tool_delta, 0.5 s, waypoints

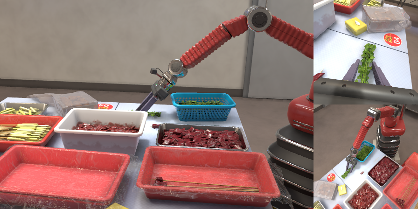R -69 596 1595, -64 76 -8, -12 0 99, 49. Camera 613, 1 33 94, 100 -2 0

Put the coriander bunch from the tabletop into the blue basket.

R500500500501500499493
